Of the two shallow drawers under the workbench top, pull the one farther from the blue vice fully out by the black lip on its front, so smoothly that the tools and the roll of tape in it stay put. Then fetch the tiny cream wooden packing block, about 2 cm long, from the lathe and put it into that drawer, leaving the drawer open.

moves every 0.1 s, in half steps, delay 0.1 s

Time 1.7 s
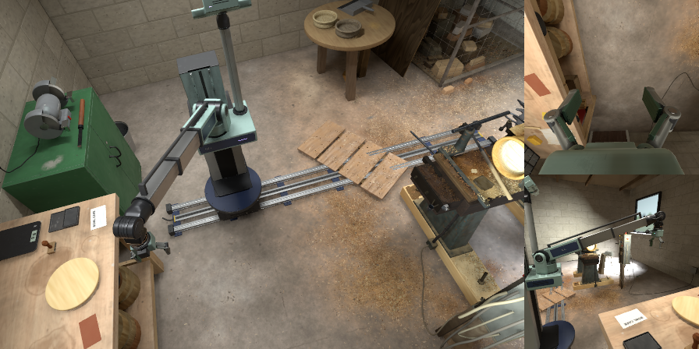C553 R377775365500600500597500526096e380726389

hold
R498504502500500502500
R493510503499500504497
R484524507497500512500
R473540510496500520494
R460558515491500529500
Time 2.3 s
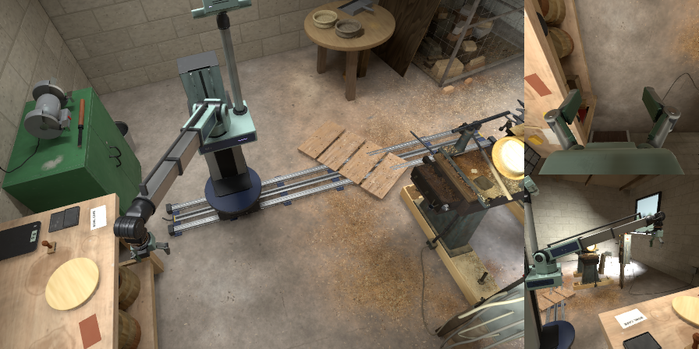C553 R376776366498600500597502526093e380727389

R448576521490500537496
R439588525488500542500
R435596526487500546497
R430598527487500548500
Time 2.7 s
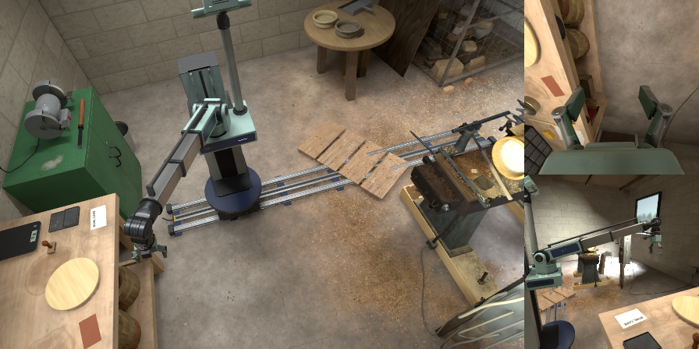C553 R369787368481598495595520525086e383738395

R430598529487500548496
R430598529487500548500
R430598527487500548497
R430598527487500550500
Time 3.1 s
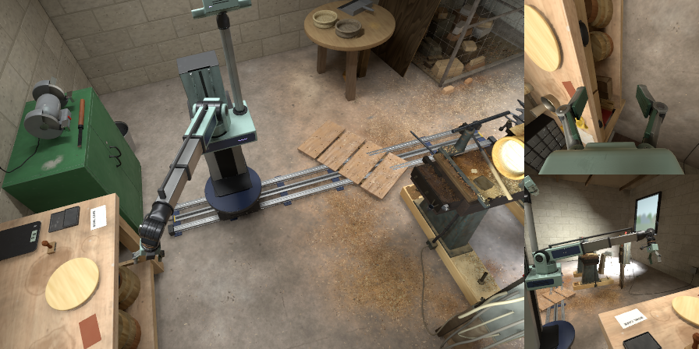C553 R358802373457589489587545523079e385756404

R430598527487500550497
R432598528487500550500
R432598530487498548496
R432598528487498548500
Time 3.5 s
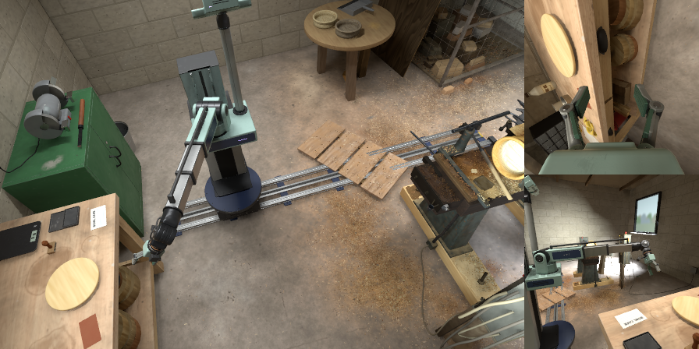C553 R347818377435574483571567519073e387778412

R432598530487500548497
R432598528487500548500
R434598528487500548496
R434598528487500548500
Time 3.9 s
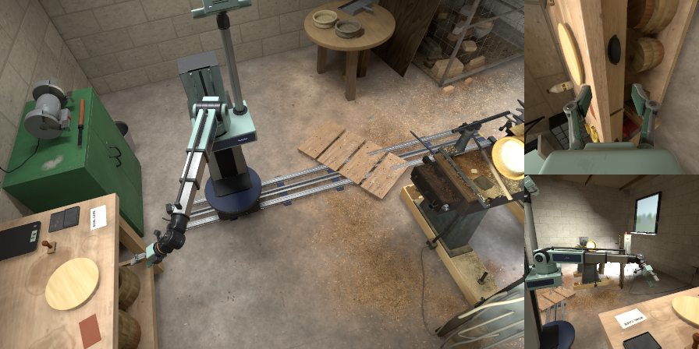C553 R336833382418553479551585513066e386802419

R436598529487500548497
R436596529487498548500
R436594529487498546500
R441588526488498542500
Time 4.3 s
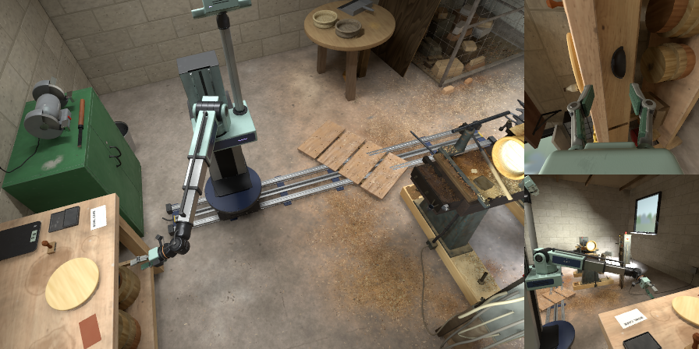C553 R327846385408531476530595508059e382827424

R450578523489500539497
R461560518493500531500
R472542514495500521500
R484526507497500512500
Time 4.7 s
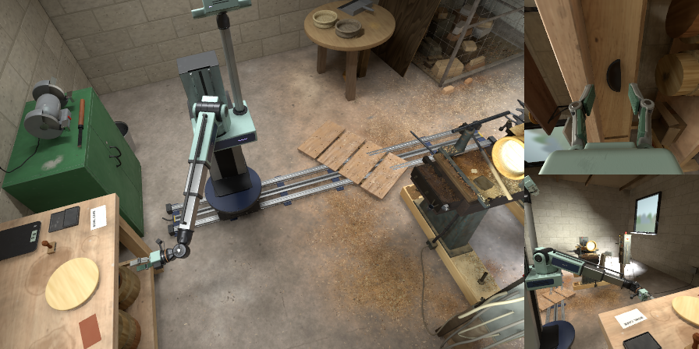C553 R318860389404508474508600502056e376849428

R491514504
hold
hold
hold
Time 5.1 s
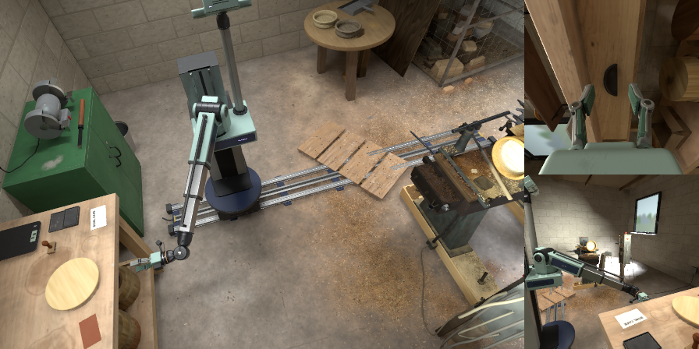C553 R315864391403500474500600500056e375855428

hold
R497500495
R491498488
R481498473
R472498461
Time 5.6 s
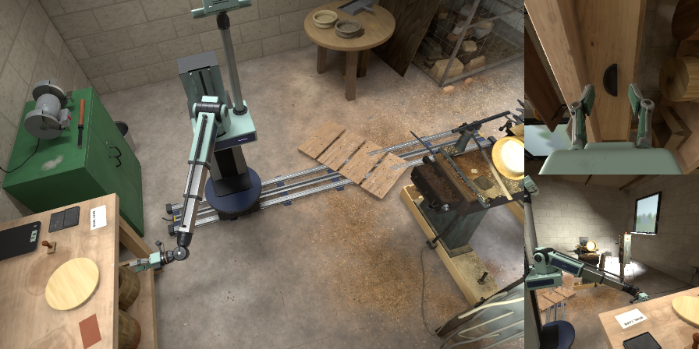C553 R314864390403500474500600500056e374855428

R459498448
R448496439
R440496441
R437496451
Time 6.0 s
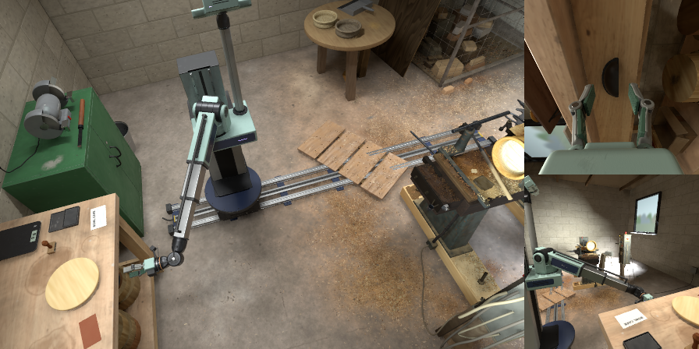C553 R308864382403500474500600500056e369855421

R442498468
R449500480
R464500488
R475500492
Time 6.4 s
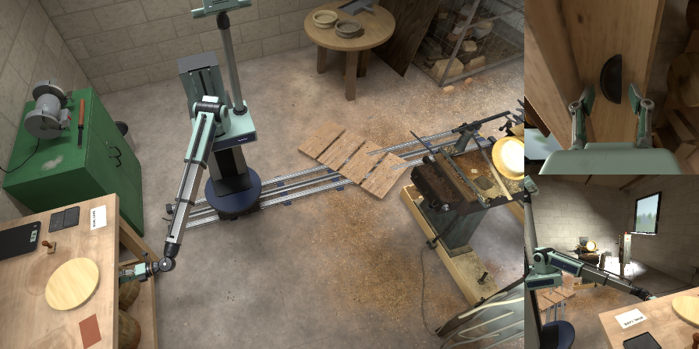C553 R299864377403500474500600500056e361855414

R484500496
R492500498
hold
R500500500500500502460
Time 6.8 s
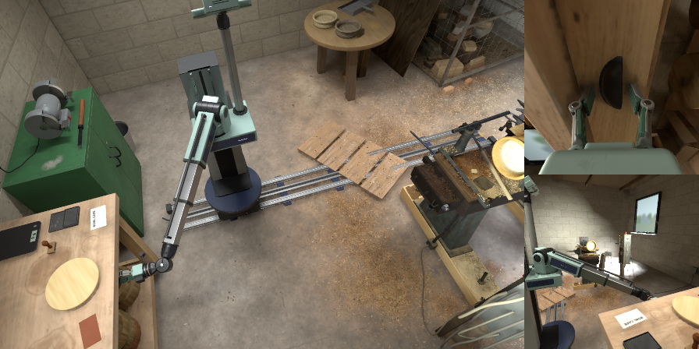C553 R296864376403500474500600500056e358855413

R500500500500500502460
R500500500500500500460
R500500500500500500460
R500502500500500500490
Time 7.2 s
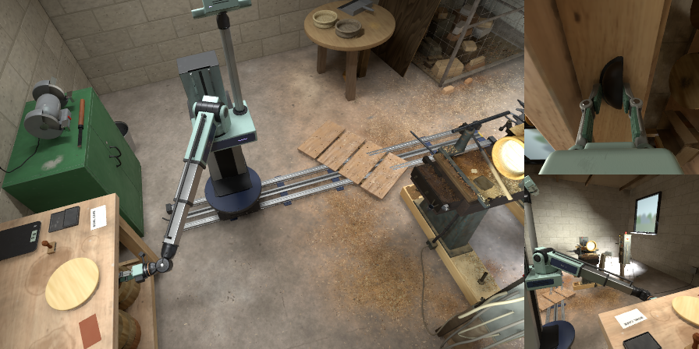C553 R296863376403500474500600500032e358855413

R500502500500500500490
R500502500500500500490
R504502501
R510502502
R521502505
R535502508
R554502514
R571502520
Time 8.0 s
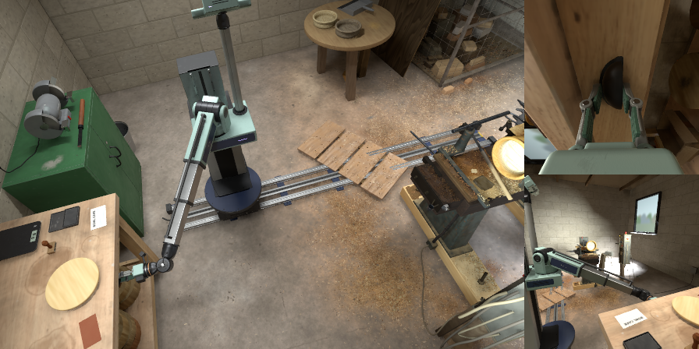C553 R298863376403500474500600500032e359855414

R591502525
R602502527
R608502529
R612502530
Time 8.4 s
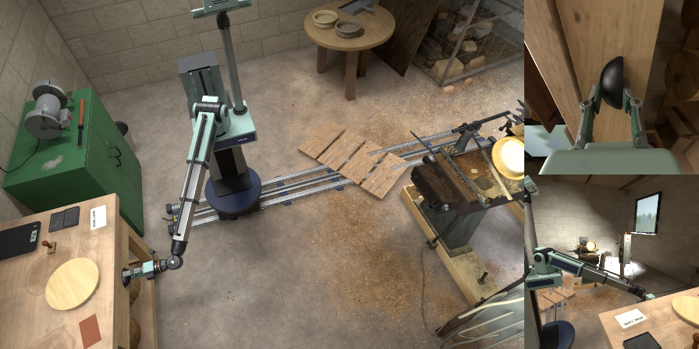C553 R311863380403499474499600500032e369855417

R616502531
R618502531
R618502531
R618502531
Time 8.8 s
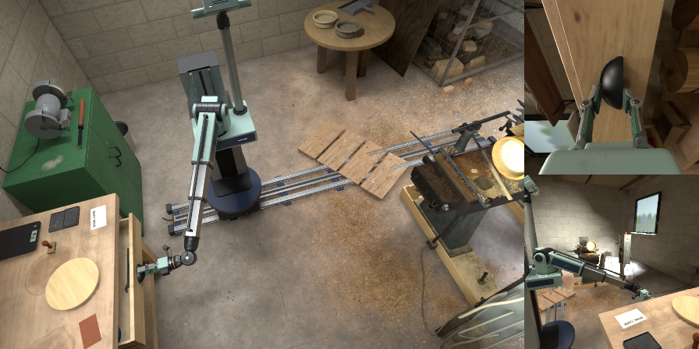C553 R326863384403499474499600500032e384855421

R618502531
R618502531
R620502531
R618502531
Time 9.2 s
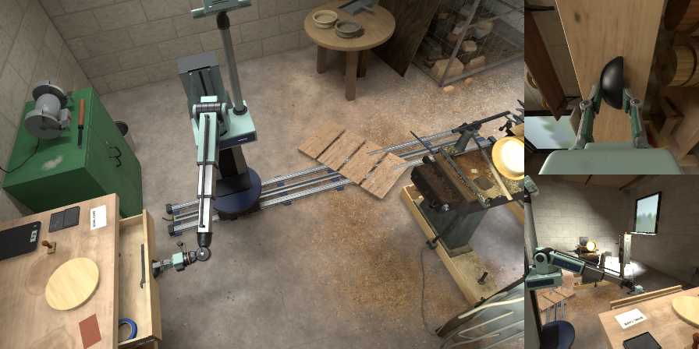C553 R345863389403499475499600500032e399855426

R618502531
R616502531
R608502529
R601502527
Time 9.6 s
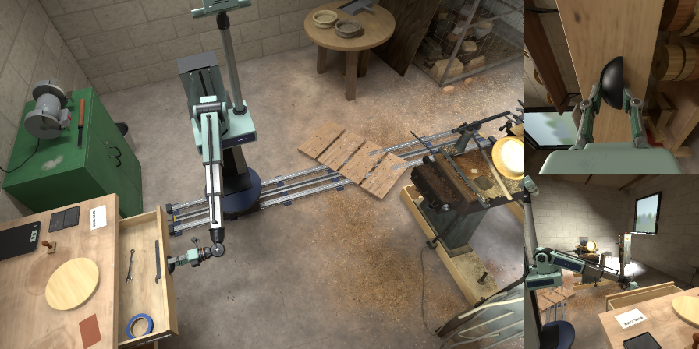C553 R363863394403499475499600500032e414854431

R587502522
R576502519
R562502516
R552502514
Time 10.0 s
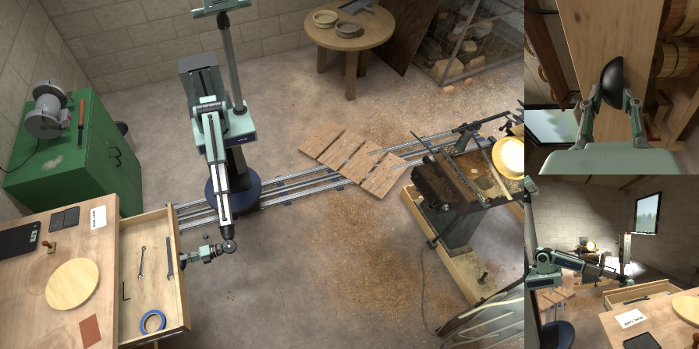C553 R376863397403499475499600500032e426854434

R541502509
R533502508
R527502506
R525502506
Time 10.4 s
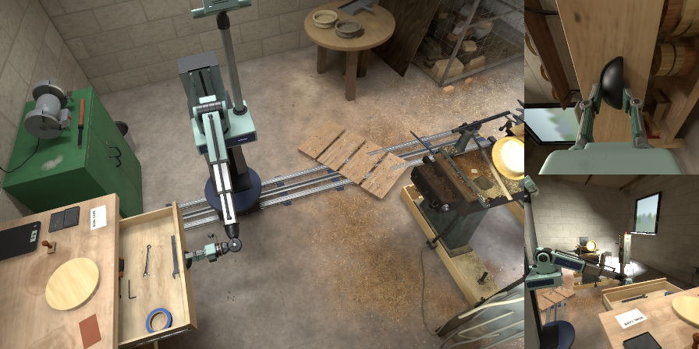C553 R382863399403499475499600500032e432854436

R527502506
R527502506
R527502506
R525502506
